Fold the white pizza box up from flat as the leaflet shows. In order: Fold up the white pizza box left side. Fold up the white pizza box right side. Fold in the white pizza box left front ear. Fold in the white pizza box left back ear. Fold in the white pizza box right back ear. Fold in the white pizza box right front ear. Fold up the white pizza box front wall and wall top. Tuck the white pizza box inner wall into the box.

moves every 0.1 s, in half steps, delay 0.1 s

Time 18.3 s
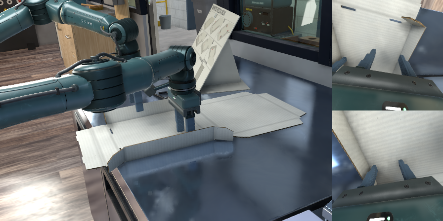C523 R505609460500600500466500594060e467547395 L473590483505600504467498594060e405522515

L579494590516500480460
L582500589517502478460e515510489
L583502587517504477467
L583508585517502478500
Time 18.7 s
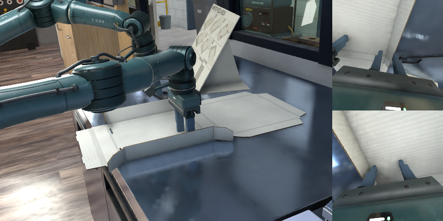C523 R505609460500600500466500594060e467547395 L489588502520597514467493594024e407524514

L582516582517502478500
L575536573514502480500
L564556563513502483500
L543572538508502490500
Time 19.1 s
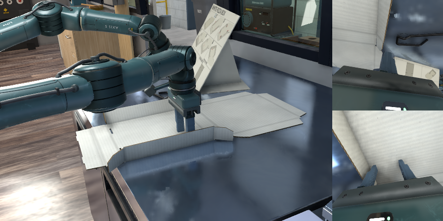C523 R505609460500600500466500594060e467547395 L505591519534591524467488594000e413531510

L524574505
L525550456493500502500
L533522418485498505500
L520508407481498510500
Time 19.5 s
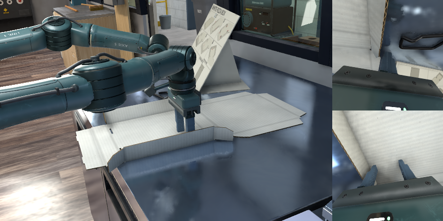C523 R505609460500600500466500594060e467547395 L512604521537589525467488593000e418541505

L497510418482498514500
L476506440485498516500
L459506455490498520500
L450506475497498525500
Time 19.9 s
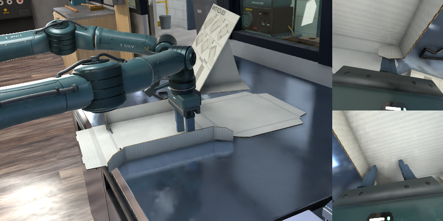C523 R505609460500600500466500594060e467547395 L512604504529595514466496594000e422542498

L450504492503498527500
L455502506506498524500
L462504516506498519500
L477504515504500512500
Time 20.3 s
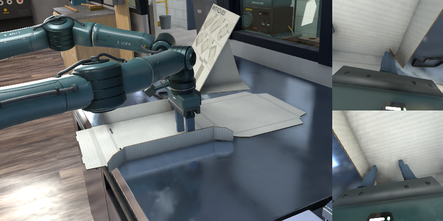C523 R505609460500600500466500594060e467547395 L501604500512598516466489594000e421539500

L490502505500500506500
L492496471489498507500
L488490446478498507540e500488500
L492482459483500506540
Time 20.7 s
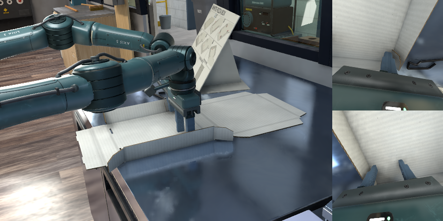C523 R505609460500600500466500594060e467547395 L497604500506599514466489593000e421538501

R499518502500500500490 L496476488490500505540
R499498502 L499472502494500504540
R502472501500500500460 L500470504495500502540
R511442498499500491460 L499466504495498502540
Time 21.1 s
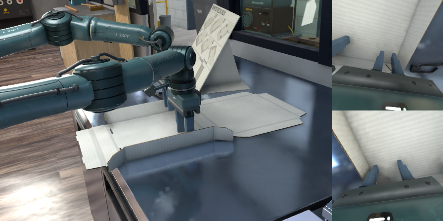C523 R505609460500600500466500594050e467546395 L496599495502600505467496594025e420535501

R523428496499500480460 L496464505497498503540
R542434486500500472500 L494472511500500504540
R558446477501498470500 L492482516506500507540
R575464466501498470500 L491492518509500505540
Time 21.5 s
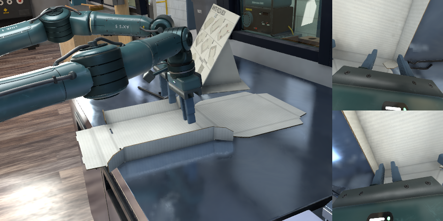C523 R510596459512599499466505594014e469538392 L495592496500600503466498594061e420533500

R584478459503498469500 L492498514507500503540
R586490453503498469500 L496502509
R584494453502496471500
R572496461503496475500
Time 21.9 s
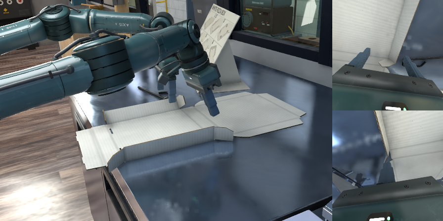C523 R527591450534594501466511594000e472534383 L493591499497600507466492594097e420532500

R556498472503498482500
R530500483502500490500
R511500493
hold
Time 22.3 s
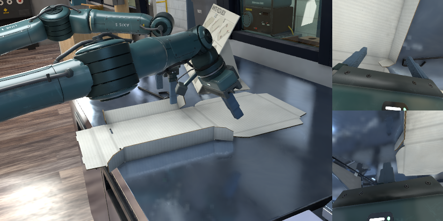C523 R539590444546589503466514593000e474535378 L494591499497600507466492594110e420532500

hold
hold
hold
R503530493 L501534498
R505560487 L500566496
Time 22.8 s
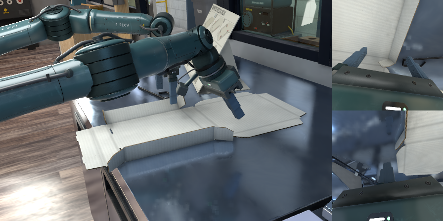C523 R539590444547588504467514593000e474535378 L493591499497600507466492594110e420532500

R506582489 L504574491
R501578503 L504562489
R486550531504500501500 L502550490
R476518559507500505500 L501538496
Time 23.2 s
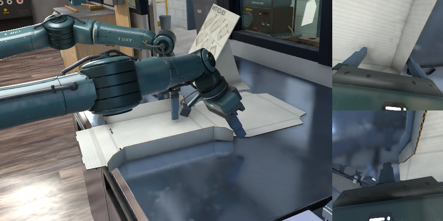C523 R539605442547588504466514593000e475542377 L494604497497600507466492594110e422539499

R481504568505500508500 L501534498
R487508563502500511500 L498534499
R474506557503502516500
R454506547505502521500
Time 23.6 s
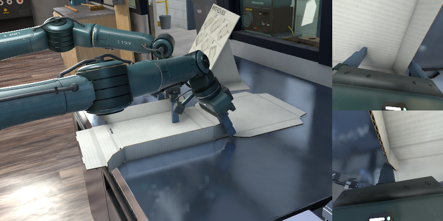C523 R535607455542591507466509594000e470546390 L494606497499600504466496594109e421540500

R443504528502500524500
R441506508493500523500
R448504491486502520500
R455504479482502519500
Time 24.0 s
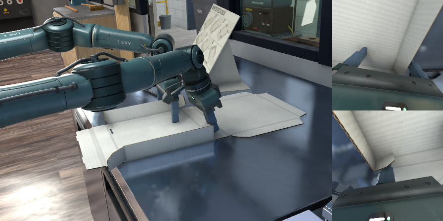C523 R524607461527596506466504594000e467546396 L494606497499600504466496594109e421540501

R468502465480502514500
R480504463481502510500
R491504473
R495502490496500505500
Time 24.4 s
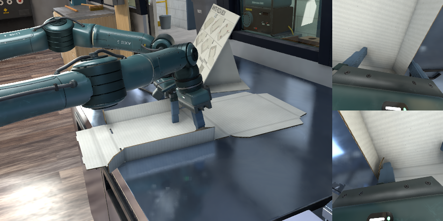C523 R515607455518598493467513593000e467545395 L494606497500600503466497594109e421540501

R479496516506500513500
R456488532512502519500
R451468516511510517500
R460450487506520513500e521460455
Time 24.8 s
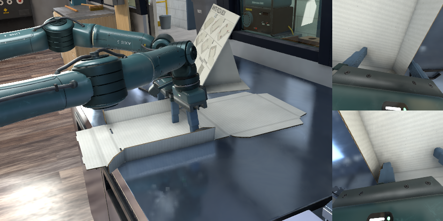C523 R510606456509599496466507594000e468544394 L494606497500600503466497594109e421540501

R461442466505528510500e527456433
R456448458505532508500e527460423
R449462453504534506500e523470421
R446476450500534504500
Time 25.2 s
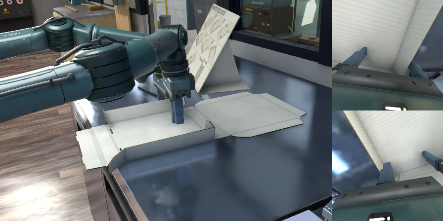C523 R500594451502600499484501599000e473536381 L494606497500600503466497594109e421540501

R443488447501534503500
R444494445499534502500
R442500444499534502500
R440500443499534502500
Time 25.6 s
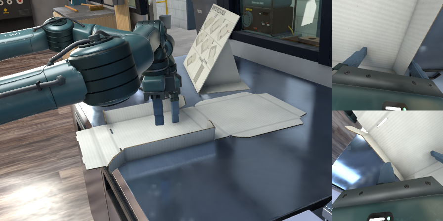C523 R487590440501600500508500600000e476532365 L494606497500600504466497594109e421540501

R439504441499534502500
R440508439499534502500
R437512436499532502500
R437516436500530500500
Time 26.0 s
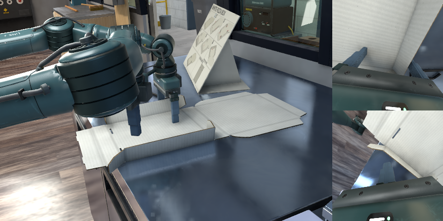C523 R474590427500600500533500595000e477530352 L494606497500600503466497594109e421540501

R448516444499524502500
R464514459499516502500e494496466
R482510480499508502500
hold
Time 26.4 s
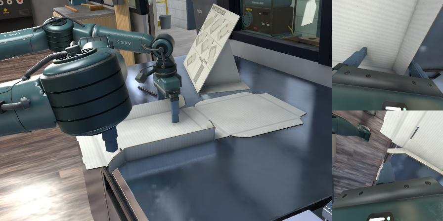C523 R462592415501600500549500587000e475530341 L494606497499600504466496594109e421540501

hold
hold
hold
hold
